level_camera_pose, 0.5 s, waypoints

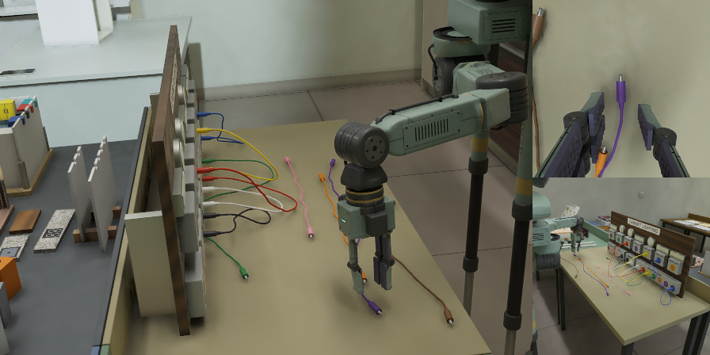R 137 667 1030, 4 99 -11, -94 0 -35, 35. Base. Camera 723, -3 41 91, 100 7 0
R534667508504599489406500465035 B500500500

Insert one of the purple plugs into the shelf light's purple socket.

R534676507504599490408500462017
